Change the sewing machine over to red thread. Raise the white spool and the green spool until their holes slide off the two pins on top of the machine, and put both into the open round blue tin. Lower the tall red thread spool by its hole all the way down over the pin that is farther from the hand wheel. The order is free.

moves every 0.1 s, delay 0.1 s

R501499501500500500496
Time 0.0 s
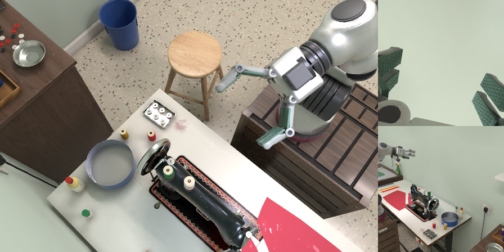C568 R522627306423528443563537432112

R500501500497503498500
R498505500493508494492
R497510500489511491500
R496513501488513490495
R497514501488513490500
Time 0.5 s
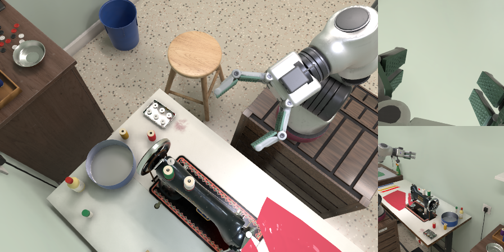C568 R521631306419530450556521420100

R497514501488513490495
R497513501488513489500
R497514501488513489496
R497514501488513489500
R498514501488513490496
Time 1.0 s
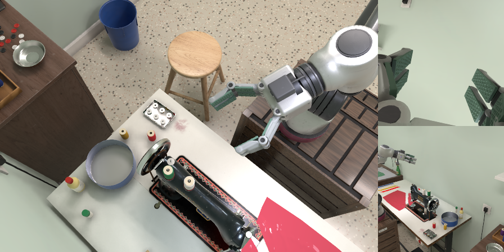C568 R519638306415536461540496409092

R497514501488513490500
R497514501489513490496
R497514501489513489500
R498514500488513489496
R498514500488513490500
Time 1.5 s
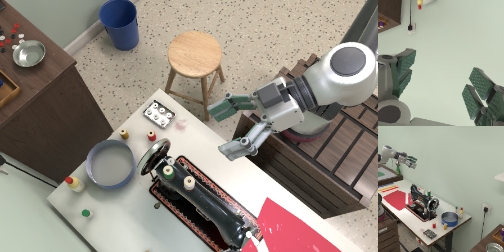C568 R516646306416546473514470406080

R498514501488513490496
R497514501488513490500
R498514501488513489495
R498514501489513489500
R498514501489512490496
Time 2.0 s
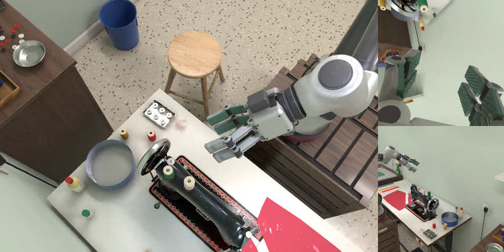C568 R515654306420557481486451414071

R498514501488513490500
R498514501488513490496
R498514500488513489500
R498513500488513490496
R498513500488513490500
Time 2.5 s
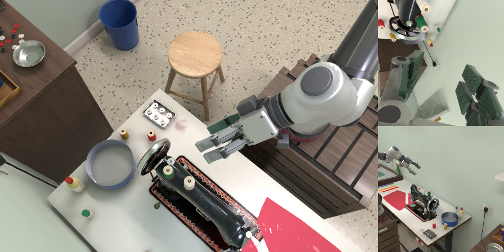C568 R513661306427566484461441430061

R498514501488513490497
R498514501488513489500
R498514501489513489500
R498514500489512489500
R498514500488512490500
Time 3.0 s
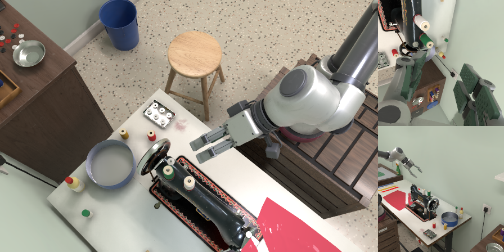C568 R511670306438577485434439456056

R498513500488513490500
R498513501488513490500
R498514501488513489500
R498513501488513490500
R498514500488513490500
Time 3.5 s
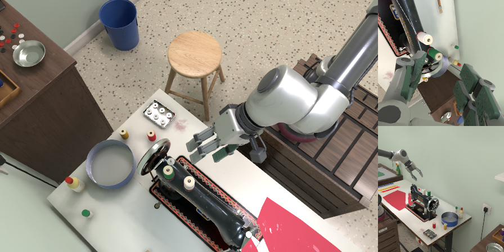C568 R509678306449584481417446485056

R499514500489513490500
R499514500488513489500
R498513500488513489500
R498513500488513489500
R498513500489513490500
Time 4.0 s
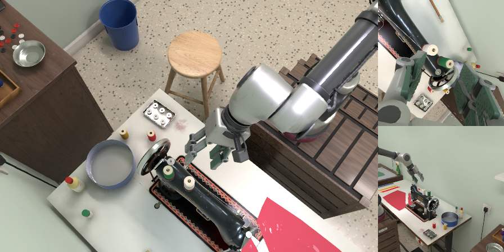C568 R508685305461588473408463514056

R498513500488513490500
R498513500488513490500
R498514500488512489500
R498513500488512489500
R498513500489512490500
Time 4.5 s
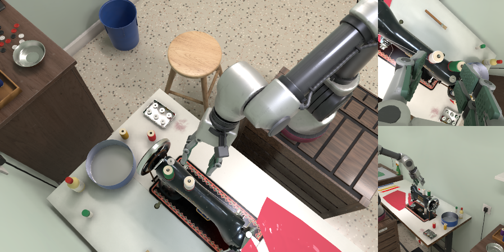C568 R506692305469588464409483538056

R498512500489512490500
R499509500492509493500
hold
R501499500499501499500
R501498500
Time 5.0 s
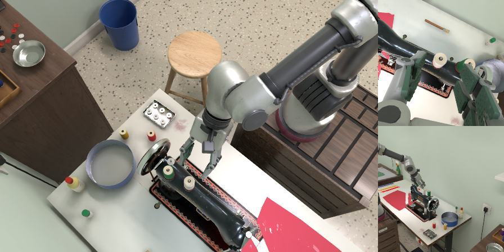C568 R505697305474586456414500552056

hold
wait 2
R503498501
R503497501
hold
hold
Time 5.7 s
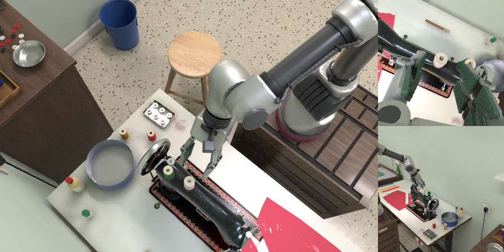C568 R505696305474586456414500552056

hold
R498504494500500500493
R494510487500500500492
R489517480
R487521477500500501500
R489526480
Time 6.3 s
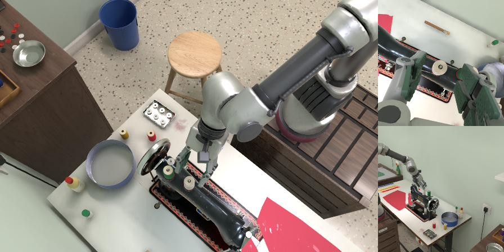C568 R501703298474586457414500552049

R493528486
R496524492
R498517495
R500508498
R501502500
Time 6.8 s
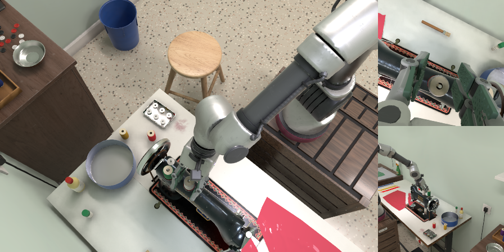C568 R499714293474586457414500552048

R501499500
R501498500500500500473
hold
hold
hold
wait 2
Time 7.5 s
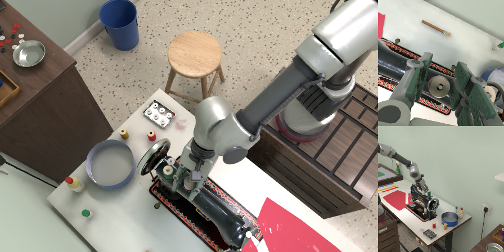C568 R499714293474586457414500552029

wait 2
R501492500500500500490
R501484500
R501474500
R501468500
R501461500
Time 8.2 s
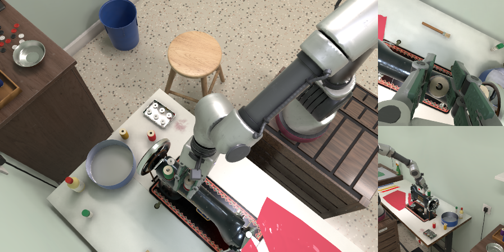C568 R499707293474586457414500552028

R500459501
R494462504
R486471508500501500500
R472484516500502500500
R461495522
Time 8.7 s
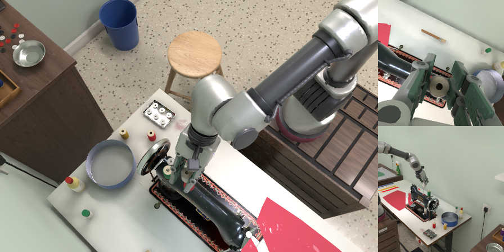C568 R496691294474586457415500552028

R453506527500502500500
R452513528500502501500
R452520528500503501500
R454524526
R456529525500502501500
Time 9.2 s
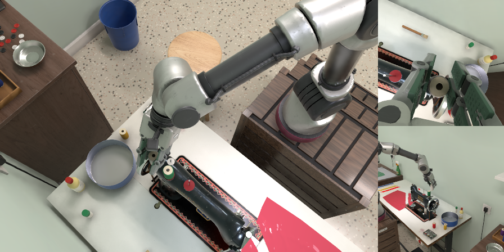C568 R471696308472586457417500555028

R458532524500503501500
R461536523
R463539521500502500500
R466543519500502500500
R470546518500503501500
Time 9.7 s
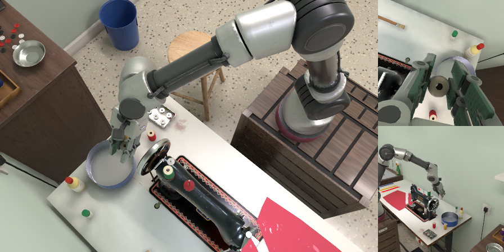C568 R450714319471586458418501558028

R475549516
R479551513500503501500
R484552509
R490550506501502500500
R496539503
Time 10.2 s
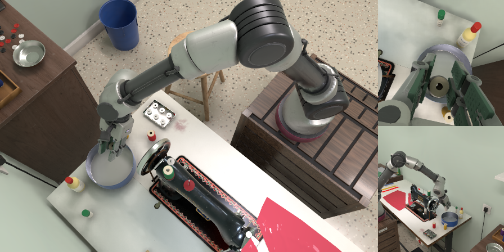C568 R438740325470586459420501561028

R499527501500501501500
R501512500500501501500
hold
R502498500
hold
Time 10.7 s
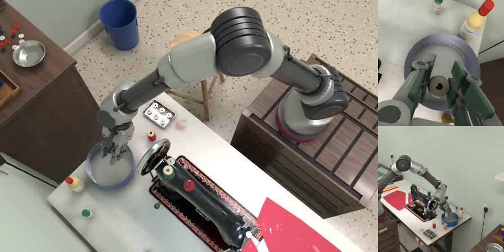C568 R437750326468586460421500562028

R501498500
hold
R500498500
R496504503
R493512505
R494526505
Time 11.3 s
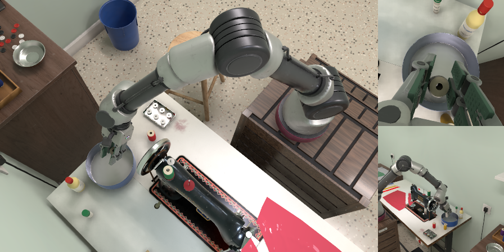C568 R435752327469586460421500562028

R498536502
R501535501
R502526501
R502513501
R501505500500500500516
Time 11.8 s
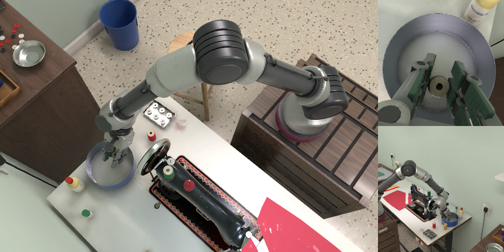C568 R434767327469586460421500562028

hold
hold
hold
hold
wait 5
R501491500
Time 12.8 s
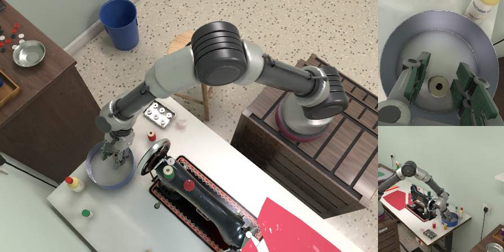C568 R434768327469586460421500562045

R501482500
R501471500
R503466500500500500504
R509471505
R518480512500501500508
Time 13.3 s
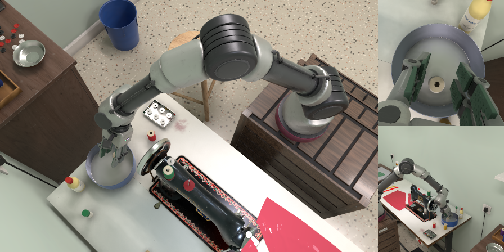C568 R434757328469586460421500562045

R530487522
R541490529500501500512
R548493534501501499500
R550495535501502499500
R549496534
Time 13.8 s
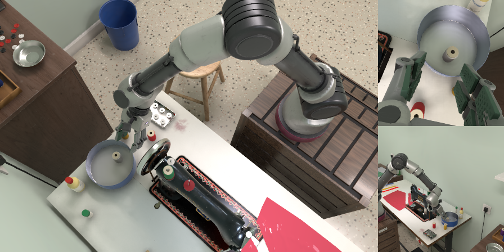C568 R454752342468586462423500564057

R546497532501501499500
R536499525
R525499517
R513499509500500499500
R506499504
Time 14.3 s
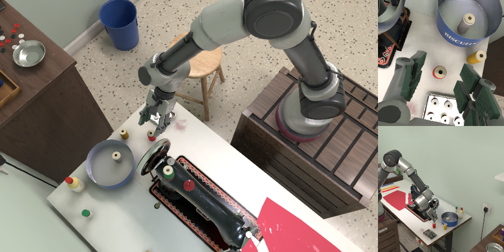C568 R469752354468587463424500565057

hold
hold
hold
R498504498500500500493
R495510496500500500492
R491518494
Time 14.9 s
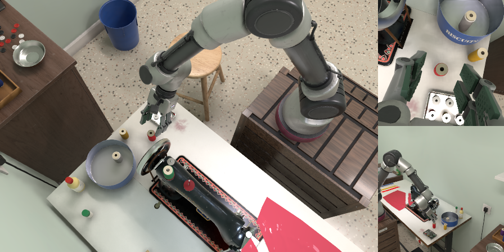C568 R468754353468587463424500565057

R489523493
R491527492500500500500
R493526492
R497520494
R498513496
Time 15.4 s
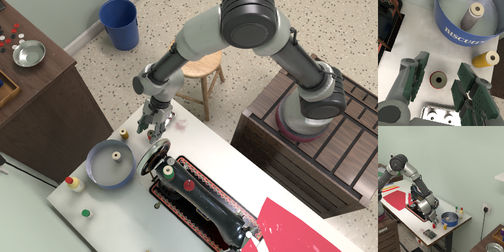C568 R464766350469587463423500564049

R499505499
hold
R501498500
R502498500500500500473
hold
hold
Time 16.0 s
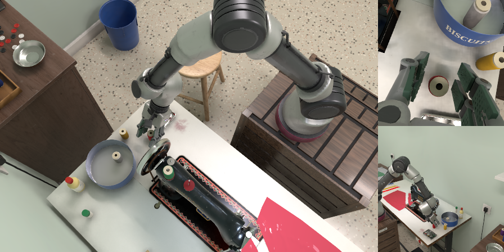C568 R463769349469587463424500564049

hold
hold
hold
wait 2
R501493500500500500490
R501488500
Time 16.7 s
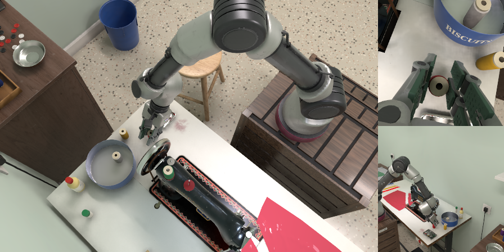C568 R463769349469587463424500564027

R501481500
R501475500
R501464499501499500500
R501456498
R503447497500498500500
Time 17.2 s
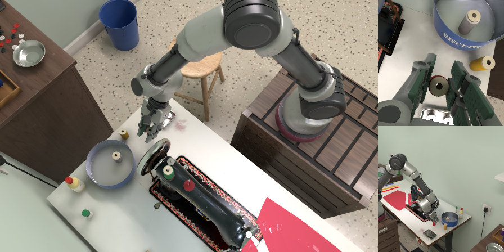C568 R463757349469588463423500564027

R504443495500498500500
R506441492500497500500
R507442488
R510443485500498500500
R512444481500497500500
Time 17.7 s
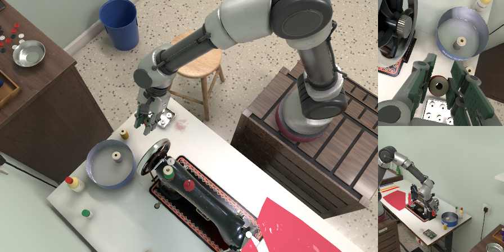C568 R466729345471588462421500561027

R515447477
R517450473500497500500
R520454468
R522458464499497500500
R525464461499497500500
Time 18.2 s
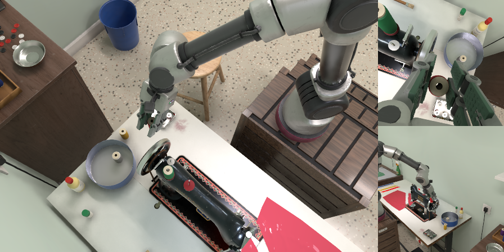C568 R474705332472588461419500558027

R527469458499497500500
R529475455
R530480452499498500500
R531488451500497500500
R531494452500497500500
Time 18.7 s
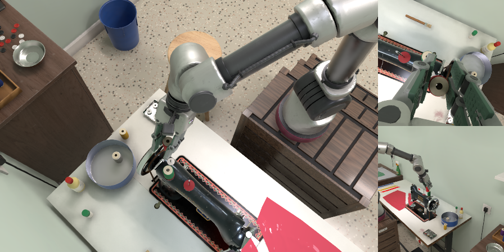C568 R488692310474588460416500555027

R528501458499497500500
R522505466
R514510479499498500500
R507511491
R503508498
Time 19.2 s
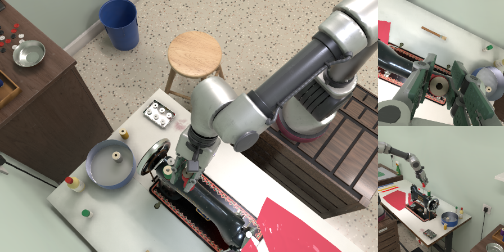C568 R498694294475588459415500552027

hold
hold
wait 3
R500499501
hold
hold
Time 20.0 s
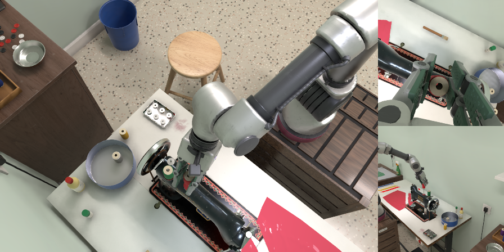C568 R498697293475588459414500552027

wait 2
R502500501
R503502501
R503504501
R502504501
R501504500
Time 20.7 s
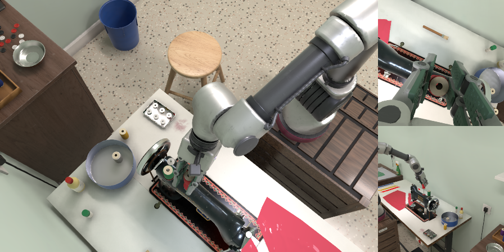C568 R499698293475588459414500552027

R501503500
hold
hold
hold
R501505501
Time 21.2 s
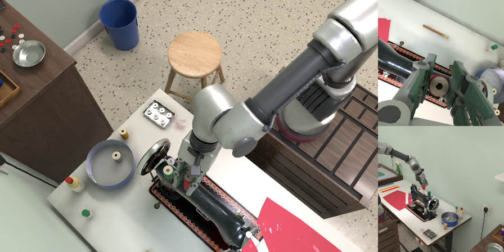C568 R499700293475588459414500552027

R501512501
R501520501
R502524501
R502525500
R502521500
